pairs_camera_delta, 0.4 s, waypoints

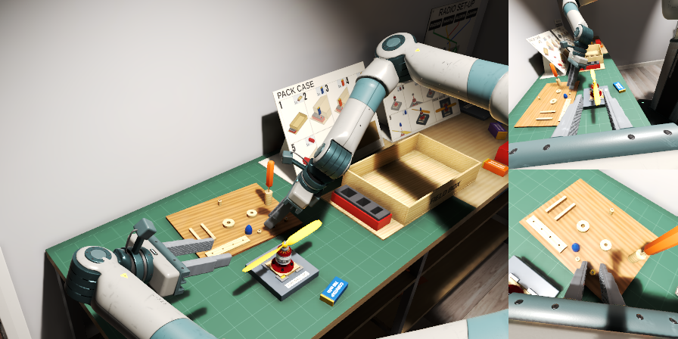R 47 132 1251, -51 60 62, 35 -51 79, 26. L -75 161 926, 68 -1 73, 66 44 -61, 45. Base. Camera 835, 5 -83 -56

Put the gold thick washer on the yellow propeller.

R: position x=+0 y=+0 z=+0 grip=-26 | L: position x=+0 y=+0 z=+0 | base forward=+0 left=+0 turn_left=+0.0
